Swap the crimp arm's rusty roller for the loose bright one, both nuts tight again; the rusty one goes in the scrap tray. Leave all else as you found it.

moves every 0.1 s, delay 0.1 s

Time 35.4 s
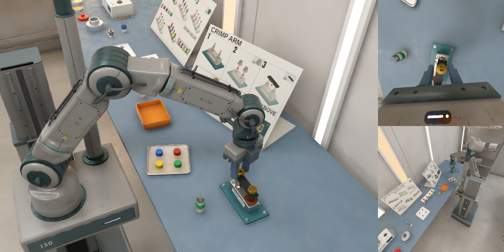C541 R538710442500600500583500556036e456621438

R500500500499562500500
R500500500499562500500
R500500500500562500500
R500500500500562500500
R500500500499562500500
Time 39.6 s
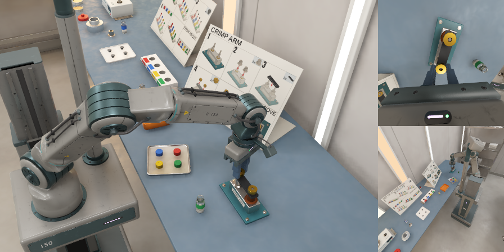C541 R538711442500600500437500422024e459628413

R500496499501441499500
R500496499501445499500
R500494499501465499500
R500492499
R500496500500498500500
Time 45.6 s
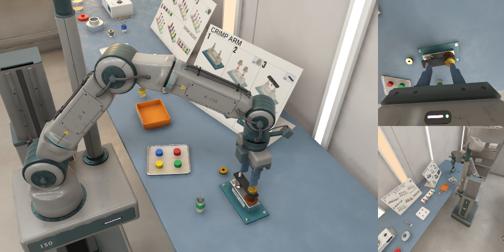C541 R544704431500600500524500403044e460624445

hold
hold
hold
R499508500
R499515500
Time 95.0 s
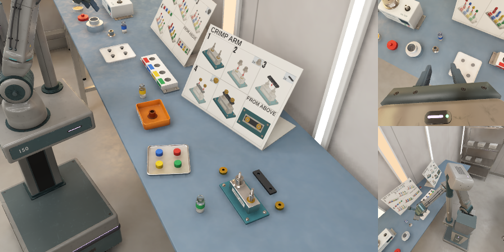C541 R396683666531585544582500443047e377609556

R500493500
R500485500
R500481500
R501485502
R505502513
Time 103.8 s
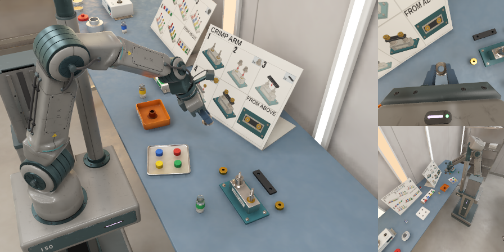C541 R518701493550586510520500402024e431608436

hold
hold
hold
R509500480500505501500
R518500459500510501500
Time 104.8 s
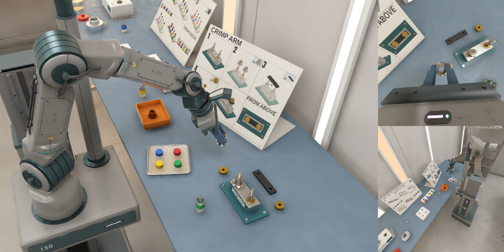C541 R529701466549587499498500400024e432608430

R522500450499512500500
R522500450499512499500
R521500451500512499500
R521499451500511499500
R521500452499511499500
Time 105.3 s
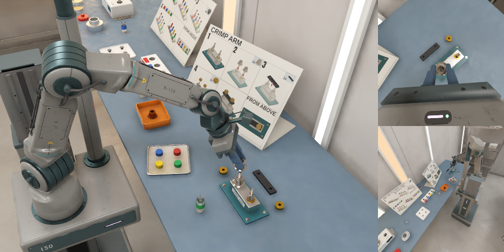C541 R540701440549587489477500403024e436611424

R517506462499509499500
R510511475500506499500
R505508488500503499500
R501503497
hold
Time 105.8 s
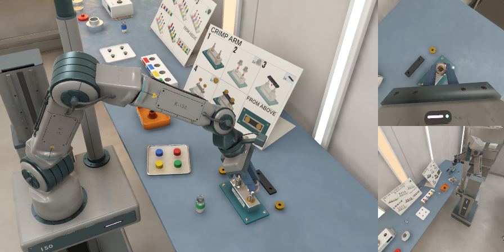C541 R547704425548586483466500406024e442614419

hold
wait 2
R500501500
R500503500
R499507500
R499510500
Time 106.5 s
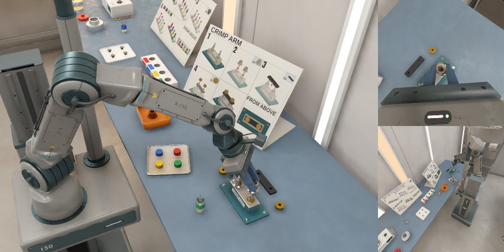C541 R547705426548586482466500406024e442614419

R499511500
R500512500
R500512500
R499511500
R499507500
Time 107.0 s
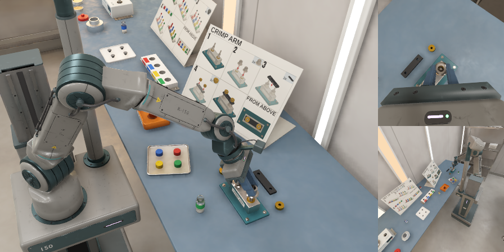C541 R547711426548586482466500406024e445615419

hold
hold
hold
R500504500
R500509500
R500512500
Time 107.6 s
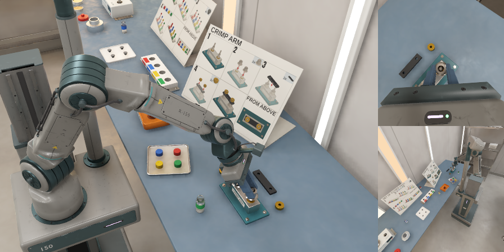C541 R547713426548586482466500406024e446616419

R499511500
R499507500
hold
hold
R500502500500500500518
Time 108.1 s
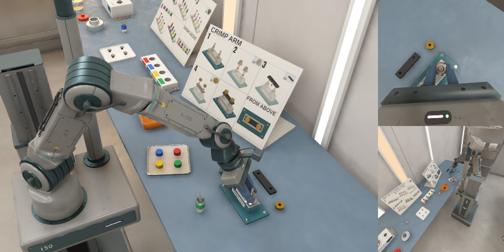C541 R547717426549586482466500406024e448617419

hold
hold
hold
R499495500
R500488500
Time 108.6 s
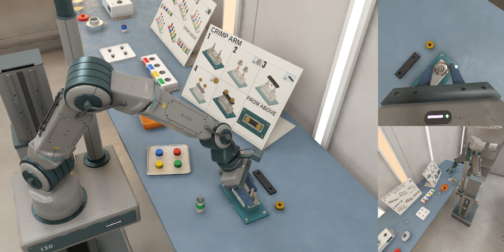C541 R547718426549586482466500406042e448617419

R500483500
R500482500
R503479504500502501500
R509472515501506501500
R515475527502515502500
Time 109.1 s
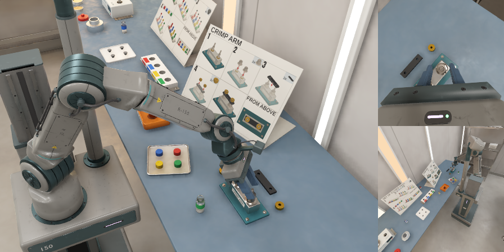C541 R547709426548586482465500406042e445615419

R519487536502525504500
R523498541502533504500
R524501543501536503500
R519508536499534501500
R511522524497531499500
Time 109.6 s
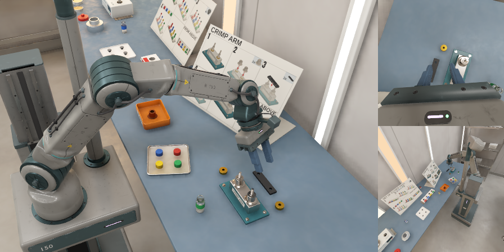C541 R557703445532589467427501432042e461624431

R505525511497522499500
R501514504498511499500
hold
hold
hold
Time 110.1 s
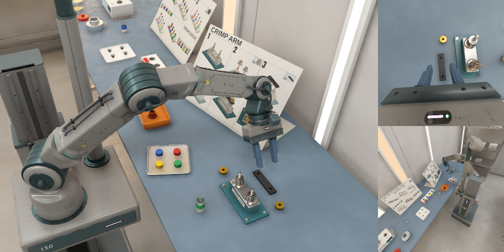C541 R560711452520588456409500459042e472634442

hold
R501515498
R502530496
R502538495
R501535496
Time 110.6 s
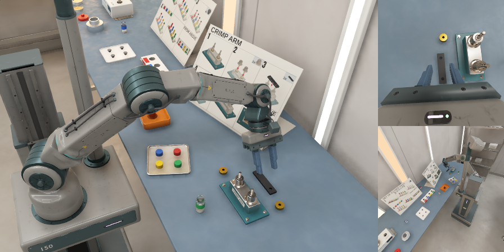C541 R561719451520587456409500459042e474636441

R500527498
R500520500
R500509500501500500500
hold
hold
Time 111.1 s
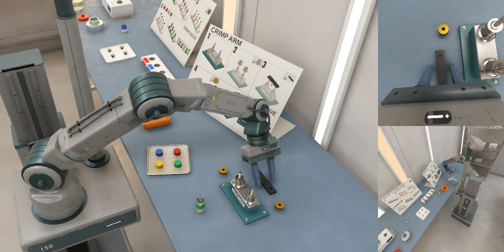C541 R561729450520588456409500459042e478641441

R500500500500500500460
R500500500500500500460
R499500500500500500477
hold
hold
R500500500
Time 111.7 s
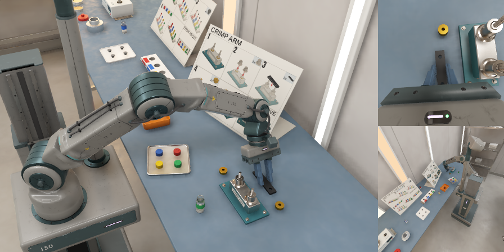C541 R561729450520588456409500459023e478640441

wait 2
R500493500
R500484499
R498469498
R496457496
R493453494
R490458490
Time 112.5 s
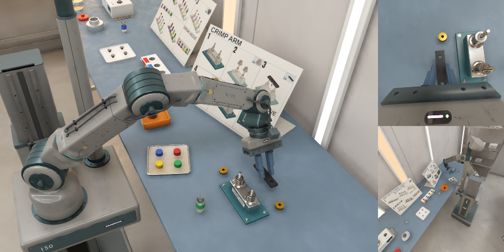C541 R560718449520588456409500459023e474636440

R484468483
R476478478
R469488472
R467497470
R474505476
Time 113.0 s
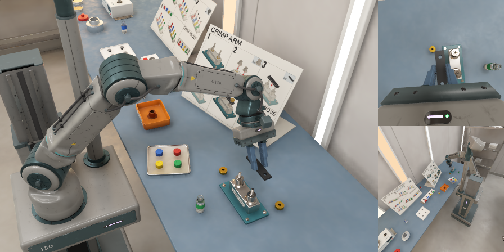C541 R548703438520588456409500459023e457621433

R485510486
R494508494
R498503498
hold
hold
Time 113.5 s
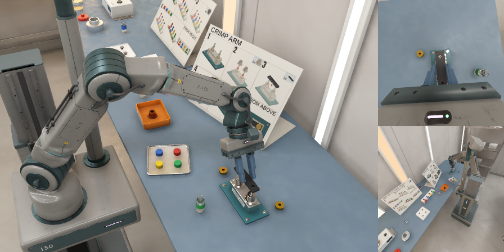C541 R543706432520588457409500459023e455619432

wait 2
R500500500
R500502501
R500506501
R500510501
R500515500
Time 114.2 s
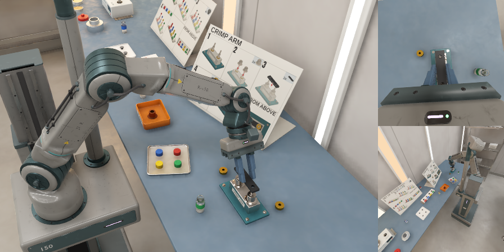C541 R543707433520588457409500459023e455620432

R500517500
R499512500
hold
hold
R500501500500500500521
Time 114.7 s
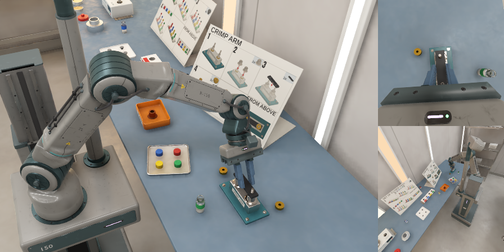C541 R543713433520588456409500459023e457621432

hold
hold
hold
R499495500
R500488500
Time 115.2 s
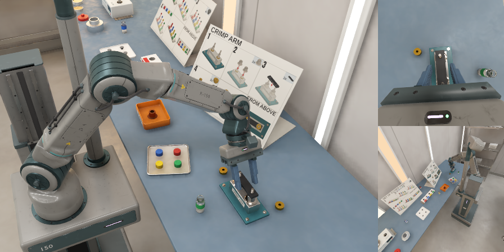C541 R543713433520588457409500459044e458621432

R508481498502494504500
R523476494506485510500
R538481489510477515500
R547491486512472517500
R546505487514470516500
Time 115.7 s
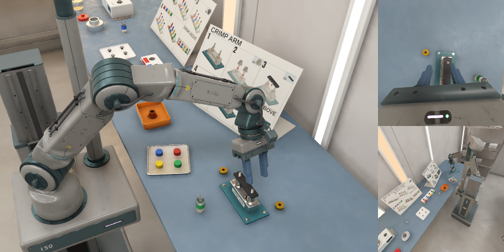C541 R551704431516593467419493442044e461625426

R538518490514470514500
R524532494514472511500
R511545499514474508500
R502541501510481505500
R499521501505490502500
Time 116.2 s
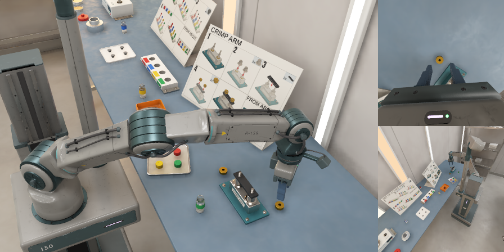C541 R567716426502600496460497408044e480649414

hold
hold
hold
R500512500
R500523500
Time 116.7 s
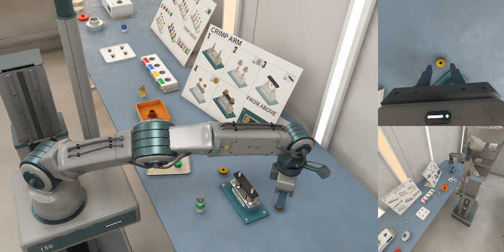C541 R567721427500600500468500405044e481652412

R500526500
R500518501
R499509501
hold
hold
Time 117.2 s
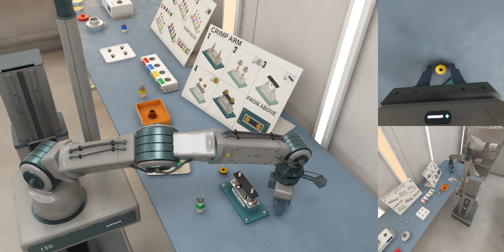C541 R567731427500600500468500405044e482655411

R500499500500500500460
R500499500500500500460
R500500500500500500460
R500500500500500500490
R500500500500500500490
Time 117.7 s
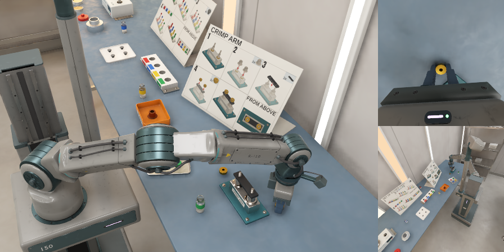C541 R567731427500600500468500405024e482655411

R500500500500500500490
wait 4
R499494500
R499486500500499500500
R497470500500494500500
R495457499500488500500
R492451499500485500500
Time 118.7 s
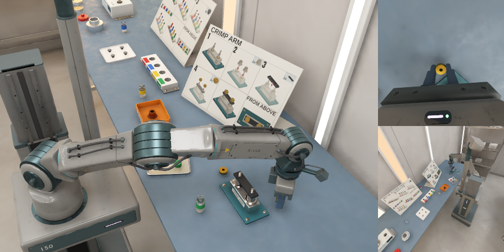C541 R567722427500600500474500403024e481652411

R488455499500483500500
R479466499500481500500
R470477499500480500500
R462488499500479500500
R459498499500480501500e469481473
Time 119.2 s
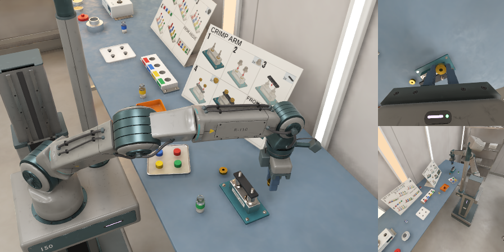C541 R556704427501600500507500400024e472640409

R470506499500486501500e480494473
R485511499501493500500e492502483
R496510501e498503493
R499504500
hold
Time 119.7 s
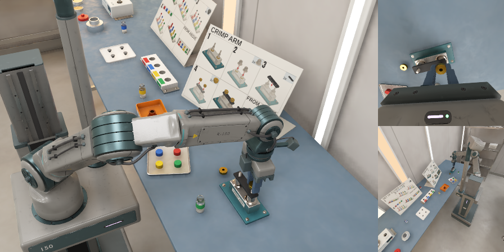C541 R546708426500600500524500403024e462636399

hold
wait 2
R499501500
R499502500
R499504500
R500506500
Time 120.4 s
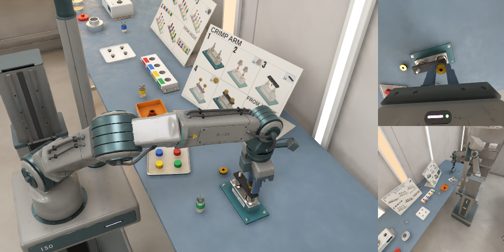C541 R545708426500600500524500403024e462636399

R500505500
hold
hold
R500502500
R500504500
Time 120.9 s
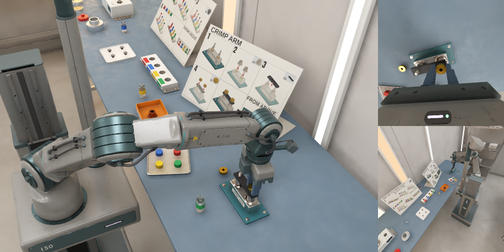C541 R546710426500600500524500403024e463636399

R500504500
R500501500500504500500
R500501500500525500500
R500501500500547500500
R500501500499559501500
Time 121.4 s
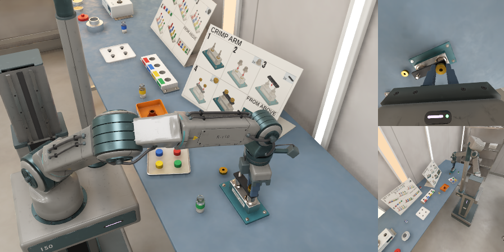C541 R546711426500600500501500400024e463636400

R500502500499562501500
R500502500500562501500
R500502500500562501500
R500502500499562501500
R500502500499562501500
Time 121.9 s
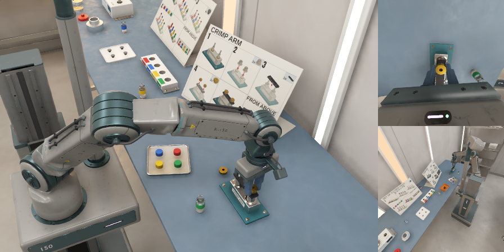C541 R546711426501600500406501465024e462630410

R500502500499562501500
R499502500499562501500
R499502500500562501500
R499502500500562502500
R499502500500562502500
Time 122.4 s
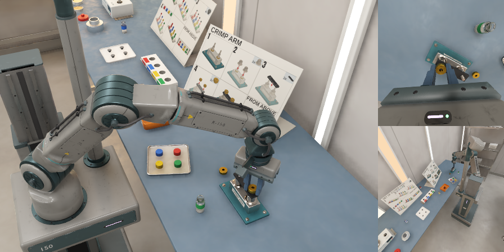C541 R546711426501600500421501561024e461627417

R499503500500562502500
R499503500500562501500
R499503500500562501500
R499503500500562502500
R499503500500562502500
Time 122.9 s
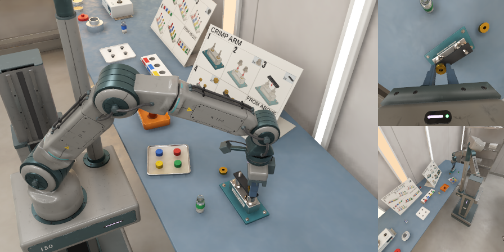C541 R546711426501600500521500598024e462625425

R499503500500562501500
R499503500499562501500
R499503500499562501500
R499503500499562501500
R499503500499562501500
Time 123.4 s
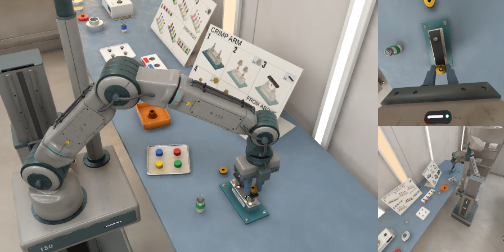C541 R546711426501600500597499524024e462625432

R499503500499562501500
R499503500499562501500
R499503500500562502500
R499503500500562502500
R499503500499558501500
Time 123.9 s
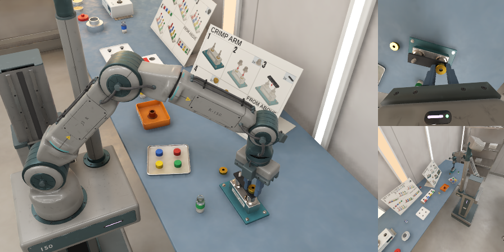C541 R546711427501600500564500423024e463625440

R500503500499537501500
R500503500500514501500
hold
hold
R500503500500500501512
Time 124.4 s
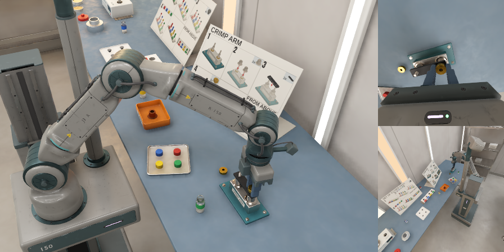C541 R546711427501600500524500403024e463626444

hold
hold
R499500500500499500500
R499500500500486500500
R499500500500462500500
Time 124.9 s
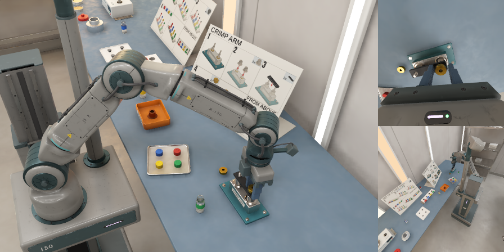C541 R546711427500600500526500403036e464626444

R500499500501445500500
R500499500501439500500
R500500500501438500500
R500500500501438499500
R500499500501438499500
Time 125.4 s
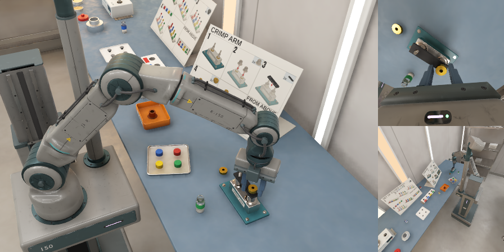C541 R546711427500600500595500470036e463625437

R500499500501438500500
R500500500501438500500
R500500499501438500500
R499500500501438499500
R499500501501438499500
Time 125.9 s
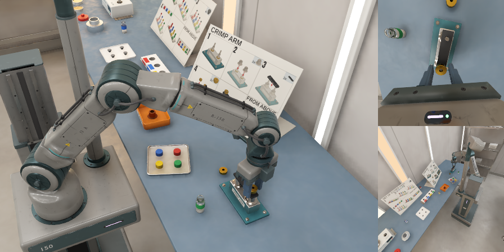C541 R546711426500600500560500580036e462625428

R500500500500438500500
R500499500500438500500
R500499500501439500500
R499500500501439500500
R500500500501438500500
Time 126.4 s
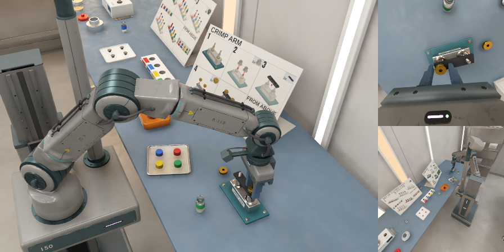C541 R546711426500600500454500589036e462627420

R500500500501438499500
R500499500501438499500
R499500500500438499500
R500500500500438500500
R500500500500438500500
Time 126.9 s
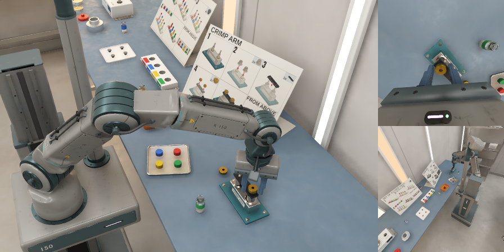C541 R546711426500600500400500508036e462628414

R500500500501438500500
R500499500501438499500
R500499499501438499500
R500499500500438499500
R500500500500439500500
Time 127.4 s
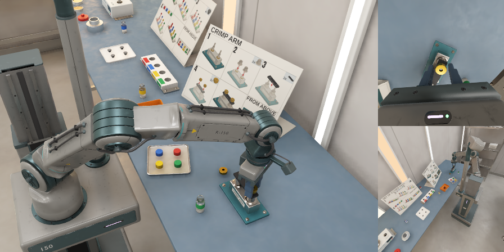C541 R546711426500600500459500409036e463633404

R499500500500439500500
R500500499501452500500
R500499500501475500500
R500500501500493500464
hold
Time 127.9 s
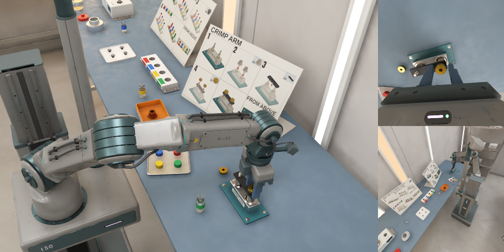C541 R546711426500600500524500403036e463637399

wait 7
R499500501
hold
hold
R499500501500525500500
R499501501500550500500
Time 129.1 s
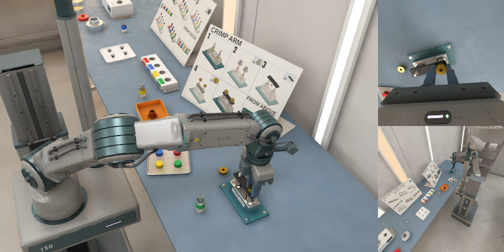C541 R546711426500600500521500402024e463637399

R499501501500561500500
R499501501500562501500
R499501501499562501500
R499501501499563501500
R499502501499563501500
